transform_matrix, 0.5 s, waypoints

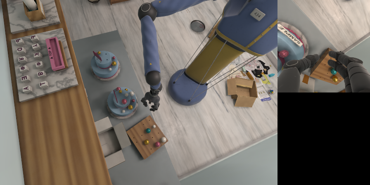R 837 -276 154, 22 11 -97, -18 98 7, 27, tips 0 -25 176, 15 24 178, -15 24 178. Base. Camera 1157 -250 1262, -31 -13 -94, -57 82 7
matrix: -0.960 -0.179 0.217 0.837 -0.159 0.982 0.106 -0.276 -0.232 0.067 -0.970 0.154; gripper: 0.027; thumb: 0.000 -0.025 0.176; index: 0.015 0.024 0.178; middle: -0.015 0.024 0.178
base: 0.000 0.000 0.000

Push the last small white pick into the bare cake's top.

matrix: -0.969 -0.123 0.213 0.919 -0.103 0.989 0.102 -0.160 -0.224 0.077 -0.972 0.128
